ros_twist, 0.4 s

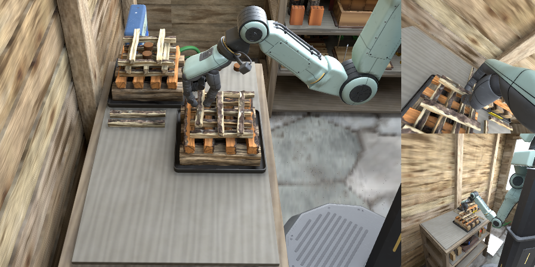R 462 320 161, 0 0 -100, 86 51 0, 5, tips 19 39 149, 21 71 150, 8 55 76, -14 51 68. Base. Camera -137 1154 1015, 42 -59 -69, -81 -59 1

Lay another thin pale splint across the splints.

twist: {linear: {x: -0.003, y: 0.009, z: -0.019}, angular: {x: 0.00, y: 0.00, z: 0.09}}
gripper: {position: 0.000}
thumb: {thumb_x: 0.000, thumb_y: 0.000, thumb_z: 0.000}
index: {index_x: 0.000, index_y: 0.000, index_z: 0.000}
middle: {middle_x: 0.000, middle_y: 0.000, middle_z: 0.000}
ring: {ring_x: 0.000, ring_y: 0.000, ring_z: 0.000}
cmd_vel: {linear: {x: 0.000, y: 0.000}, angular: {z: 0.000}}
